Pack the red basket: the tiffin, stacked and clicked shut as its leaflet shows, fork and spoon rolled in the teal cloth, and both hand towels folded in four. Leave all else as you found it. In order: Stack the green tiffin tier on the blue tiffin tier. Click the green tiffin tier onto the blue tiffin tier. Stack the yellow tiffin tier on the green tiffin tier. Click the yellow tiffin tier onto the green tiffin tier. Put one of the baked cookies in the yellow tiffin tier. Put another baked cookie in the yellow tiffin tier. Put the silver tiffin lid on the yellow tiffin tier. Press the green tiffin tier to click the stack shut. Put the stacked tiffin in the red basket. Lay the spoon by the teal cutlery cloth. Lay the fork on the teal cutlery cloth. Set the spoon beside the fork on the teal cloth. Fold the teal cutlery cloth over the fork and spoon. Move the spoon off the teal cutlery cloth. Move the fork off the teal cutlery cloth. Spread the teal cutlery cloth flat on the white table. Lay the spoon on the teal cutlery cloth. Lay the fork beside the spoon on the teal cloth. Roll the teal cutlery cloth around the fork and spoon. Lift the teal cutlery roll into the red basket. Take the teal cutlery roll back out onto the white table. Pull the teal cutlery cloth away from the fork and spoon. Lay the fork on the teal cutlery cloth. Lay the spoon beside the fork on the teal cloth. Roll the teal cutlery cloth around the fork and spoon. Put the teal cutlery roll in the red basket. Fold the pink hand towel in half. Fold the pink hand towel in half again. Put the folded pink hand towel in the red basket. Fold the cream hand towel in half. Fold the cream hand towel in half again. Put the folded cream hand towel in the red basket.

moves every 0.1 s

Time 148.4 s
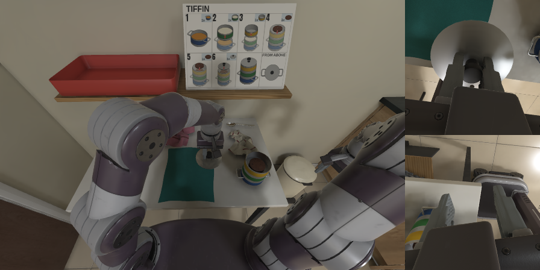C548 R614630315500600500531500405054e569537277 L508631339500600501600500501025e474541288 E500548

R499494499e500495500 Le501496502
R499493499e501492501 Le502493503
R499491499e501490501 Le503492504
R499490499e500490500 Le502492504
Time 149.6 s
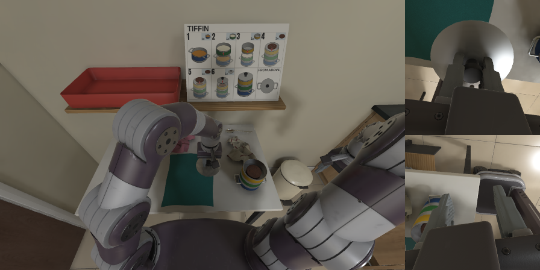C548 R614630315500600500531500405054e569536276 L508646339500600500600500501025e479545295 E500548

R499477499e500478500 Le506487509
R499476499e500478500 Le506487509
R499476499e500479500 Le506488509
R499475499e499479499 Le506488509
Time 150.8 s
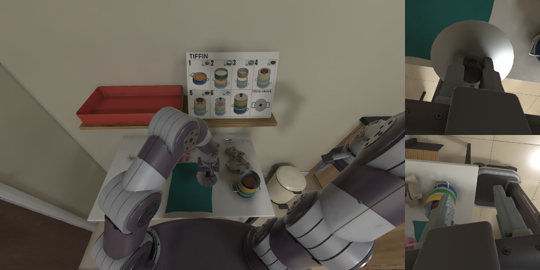C548 R614628315500600500531500405054e568536276 L508674339500600500600500502025e486559306 E500548

R499479499e500480500 Le505493508
R499480499e501480501 L499498499500501499500e505493508
R499482498e501480501 Le505493508
R498484499e502481501 Le505493508
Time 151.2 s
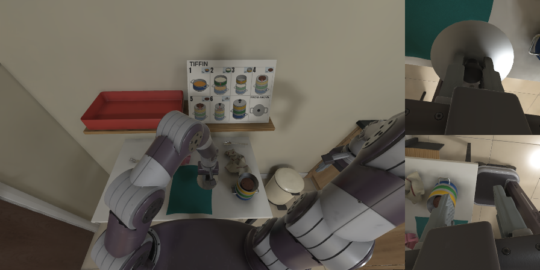C548 R614629315500600500531500405054e568536276 L508682339500600500600500501025e489565310 E500548

R498485499e502483501 Le505494507
R499486499e501486501 L499498499e504495505
R499488499e501489500 Le503496503
R499489499e500491500 Le502497502
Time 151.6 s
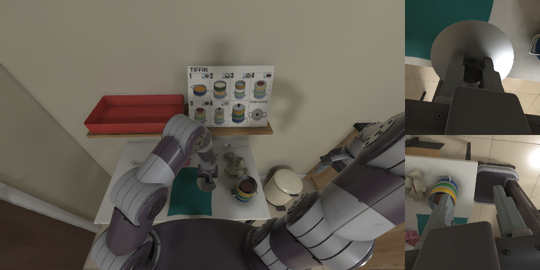C548 R614630315500600500531500405054e569537276 L508688339500600500600500501025e490569312 E500548

R499491499e500493500 Le502498502
R499493498e500494500
L499498499
R499497499
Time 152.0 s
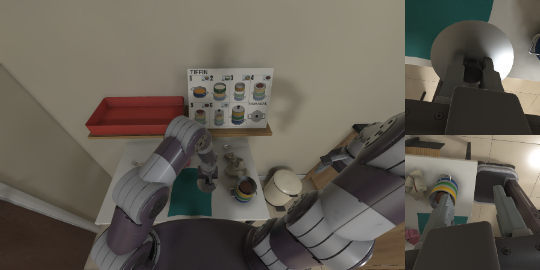C548 R614630314500600500531500405054e569537276 L508691339500600500600500501025e491571313 E500548

hold
hold
L500499499
L506499498
L513499498
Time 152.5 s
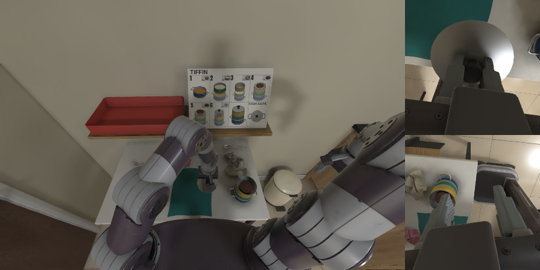C548 R614630315500600500531500405054e569537276 L509691338500600500600500501025e492571313 E500548

L523499497
L530499497500499500500
L533499497
L532499497
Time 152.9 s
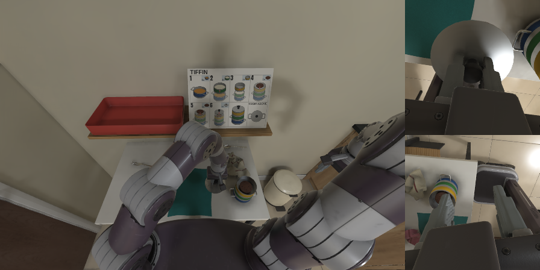C548 R614630315500600500531500405054e569537276 L521691338499600500600501502025e498574311 E500548

L532500496
L531500496
L526499497
L519499498
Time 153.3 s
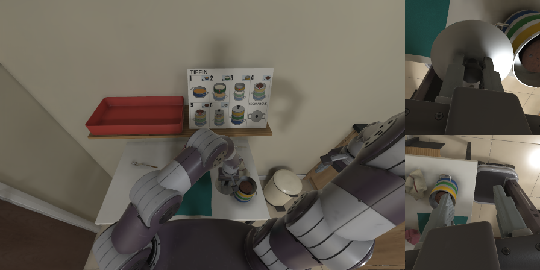C548 R614630315500600500531500405054e568537276 L534691337500600500600500502025e504578308 E500548

L510499498
hold
hold
hold
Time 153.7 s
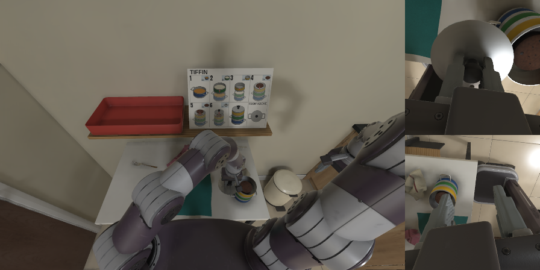C548 R614630315500600500531500405054e568537276 L537691336500600500600500502025e506579308 E500548

hold
L507499500
L517499501
L527499502
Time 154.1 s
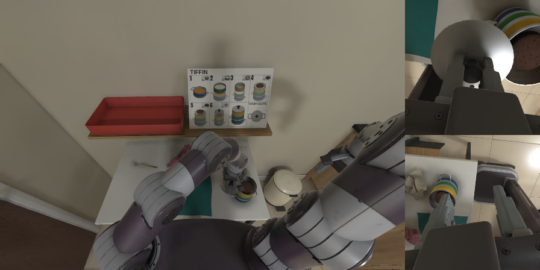C548 R614630315500600500531500405054e569537276 L540691337500600500600500502025e507580307 E500548

L532500502
L532500502
L529500502
L524500502
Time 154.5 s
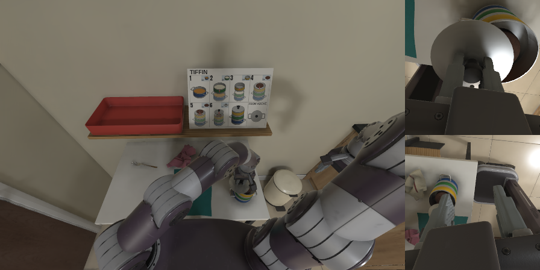C548 R614630315500600500531500405054e568537276 L553691338500600500600500502025e513588306 E500548

L520501501
L516502501
L513503500
L510503500
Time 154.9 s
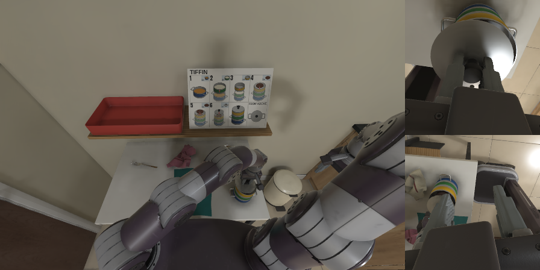C548 R614630315500600500531500405054e568537276 L560692339500600500600500502025e516594306 E500548

L506502499
L502501499
hold
hold
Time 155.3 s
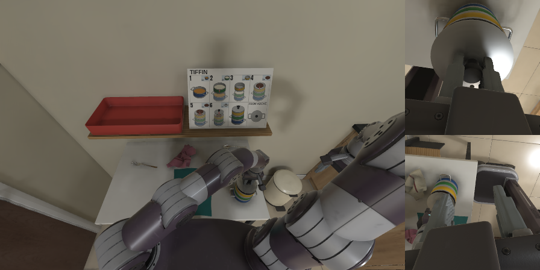C548 R614630315500600500531500405054e568537276 L563693339500600500600500501025e517597305 E500548

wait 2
L499499499
L499501499
L499502499
L499502499
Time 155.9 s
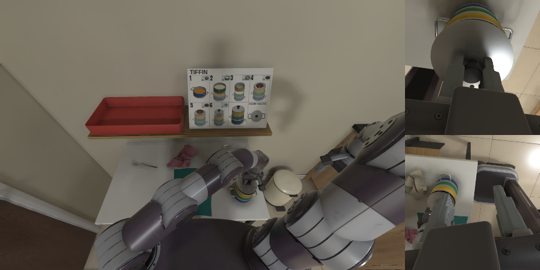C548 R614630315500600500531500405054e568537276 L563694339500600500600500501025e517597306 E500548

L499501499
L499501499
L499502499
L499502499
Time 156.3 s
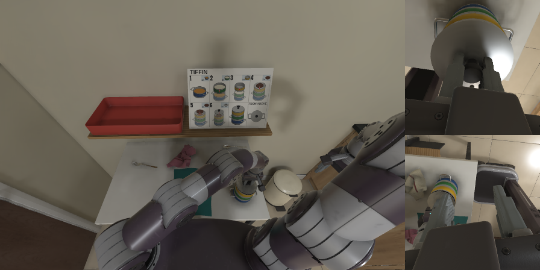C548 R614630315500600500531500405054e568537276 L563695339500600500600500501025e517598306 E500548

L499502499
L499501499
L499499499
hold
hold
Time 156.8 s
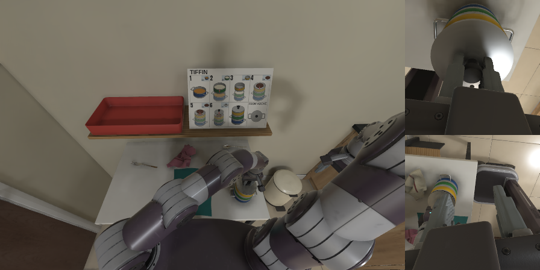C548 R614630315500600500531500405054e568537276 L563696339500600500600500501025e517599306 E500548

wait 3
L499498498
hold
L499499497
L498499497500500501500
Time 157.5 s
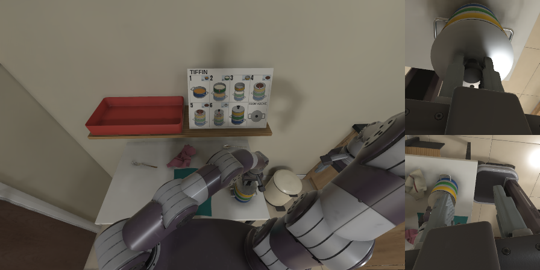C548 R614630315500600500531500405054e568537276 L563696339500600500600500502025e517598305 E500548

hold
hold
hold
L499500499
L499501499
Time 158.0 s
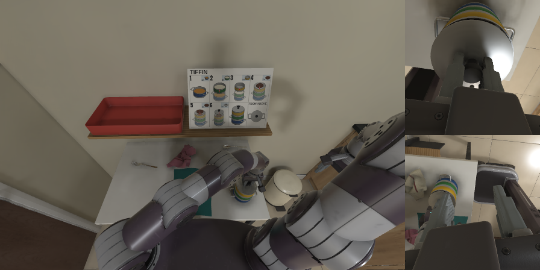C548 R614630315500600500531500405054e568537276 L563696338499600500600501501025e517598305 E500548

L499503499
hold
hold
L499501499
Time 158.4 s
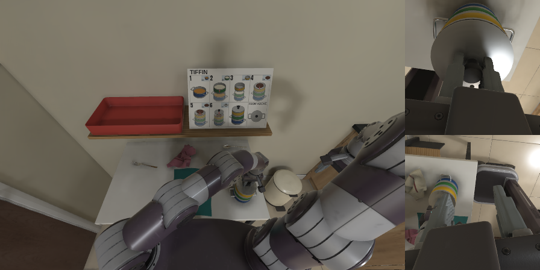C548 R614630315500600500531500405054e568537276 L563697339500600500600500501025e517599306 E500548

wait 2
L499502499
hold
L498502499
L499502499
hold
L499502498
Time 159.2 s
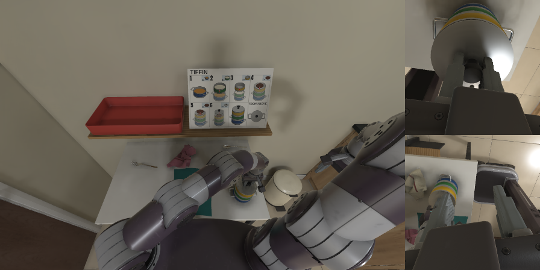C548 R614630315500600500531500405054e569537277 L563697339500600500600500501025e518599306 E500548

L498502497
L497502498
hold
hold
L496502498
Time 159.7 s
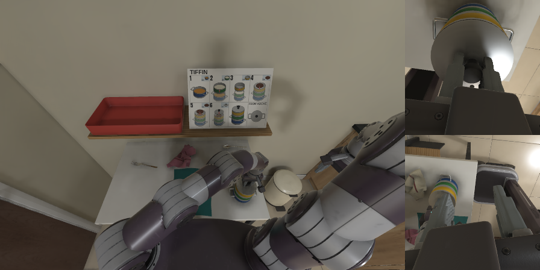C548 R614630315500600500531500405054e568537277 L563697339500600500600500502025e517599306 E500548

L496502499
L498502500
hold
L498503500
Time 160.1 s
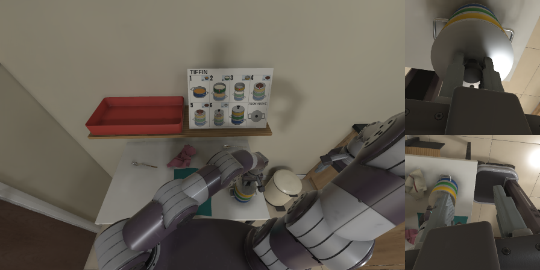C548 R614630315500600500531500405054e568537277 L563697339500600500600500501025e517599306 E500548

L499503500
L500502499
L501502499
L501502498
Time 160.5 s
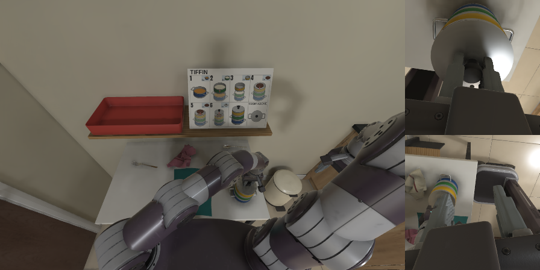C548 R614630315500600500531500405054e569537277 L563697339500600500600500502025e518600306 E500548

hold
L499502497
L499502496
L499502496
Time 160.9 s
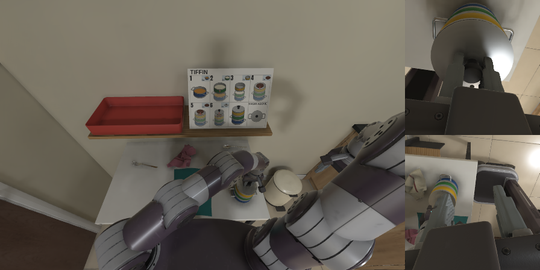C548 R614630315500600500531500405054e569537276 L563697338500600500600500502025e518599305 E500548

L498502496
L497502496
L496502496
L496502497
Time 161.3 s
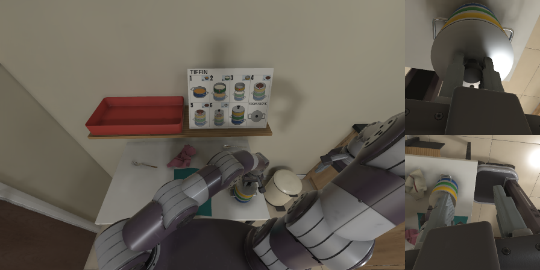C548 R614630315500600500531500405054e568537276 L563697338500600501600500502025e518598305 E500548

L496503497
L495503497
L495503498
L495503499
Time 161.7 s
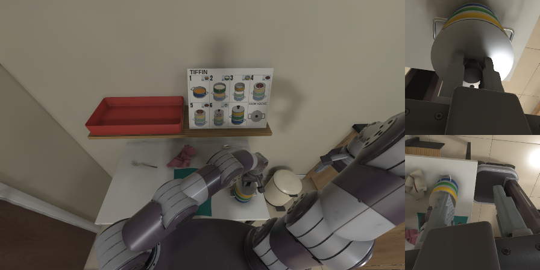C548 R614630315500600500531500405054e568537276 L562697338501600500600499502025e517598305 E500548

hold
L495503499
L496503500
hold
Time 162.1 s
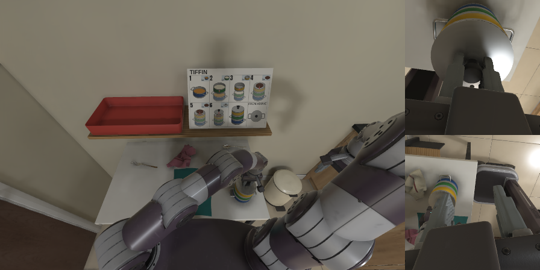C548 R614630315500600500531500405054e568537277 L562697339500600500600500501025e517599306 E500548

L496503500
L497503501
L499503502
hold
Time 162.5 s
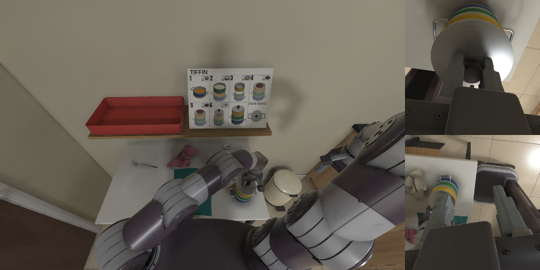C548 R614629315500600500531500405054e568537277 L562697339500600500600500501025e517599307 E500548

L500503501
L501503501
L502502501
hold
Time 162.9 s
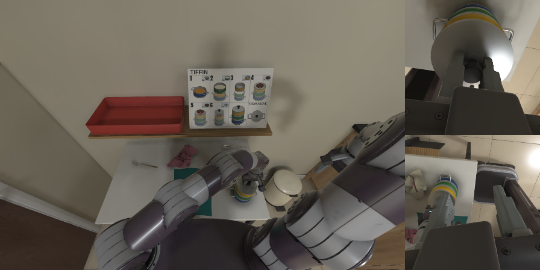C548 R614629315500600500531500405054e569537277 L563697339499600499600501502025e518600306 E500548

L502503500
L502502499
L502502498
L502502498
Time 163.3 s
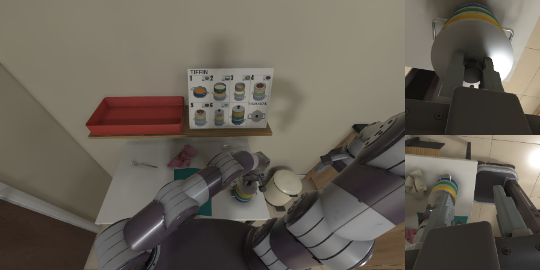C548 R614630315500600500531500405054e569537277 L564696339499600500600501502025e518601306 E500548

L501502497
L500502497
L499502496
L498502496
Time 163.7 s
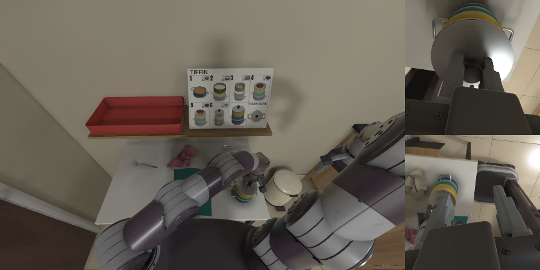C548 R614630315500600500531500405054e569537276 L564697338499600500600501502025e518600305 E500548

L497502496
L497502495
L497502495
L496502495
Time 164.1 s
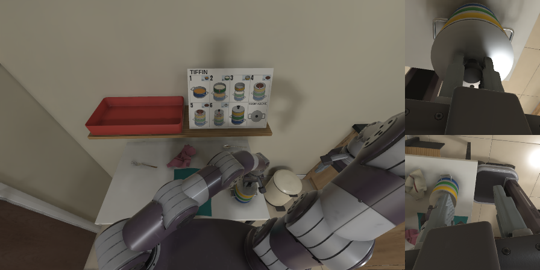C548 R614630315500600500531500405054e568537276 L563697338500600500600500502025e518599305 E500548

L497502497
L497503498
hold
hold
L498504498
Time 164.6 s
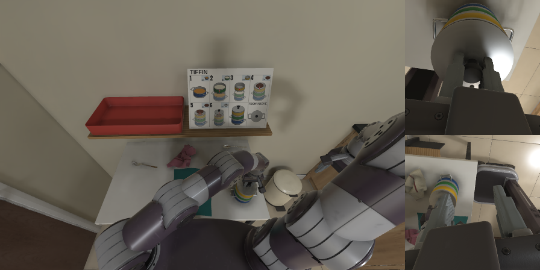C548 R614630315500600500531500405054e568537276 L563697338500600500600500502025e518599305 E500548

L497503498
L496503497
L494503497
L493503497
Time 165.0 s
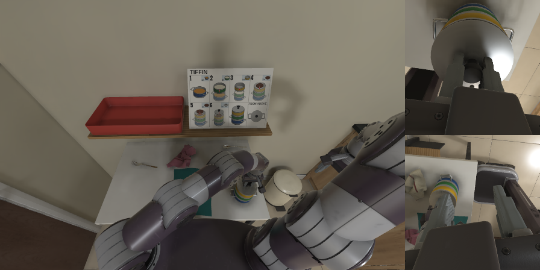C548 R614630315500600500531500405054e568537276 L563697338500600500600500502025e517598305 E500548

L493503498500500501500
L493503498
L493503499
hold
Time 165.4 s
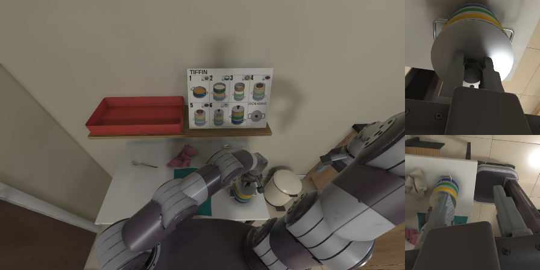C548 R614630315500600500531500405054e568537277 L562697338501600500600499502025e517598306 E500548

L496503501
L496503502
L497503502
L497502503
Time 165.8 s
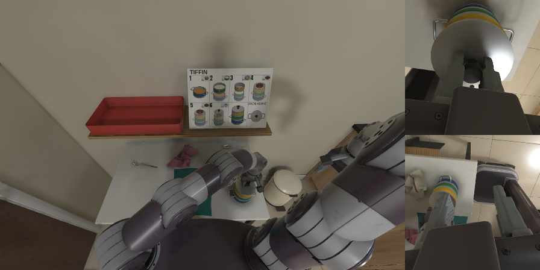C548 R614630315500600500531500405054e568537277 L561697339500600500600500502025e517598306 E500548

L498502503
L500503503
L501503502
L501502502
